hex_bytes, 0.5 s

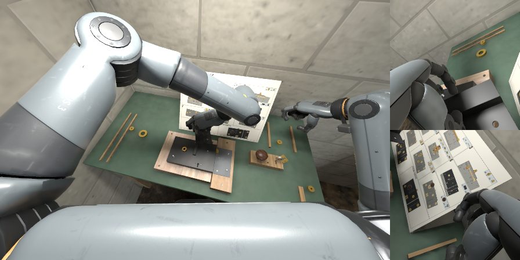R 389 423 304, -1 100 1, -51 -1 86, 23, tips 17 19 108, 26 73 108, 6 44 75, -13 40 67. L 16 468 302, -17 98 0, 96 17 20, 13, tips 17 -27 109, 26 -68 109, 6 -45 63, -14 -43 57. Base. Camera 1452, 0 84 54, 100 0 0

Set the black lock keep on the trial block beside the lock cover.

7FA7EB800800800800C408008008008008008008008008008008008007F280B7FB800800800FFF80080080080080080080080080080080080048285E54B
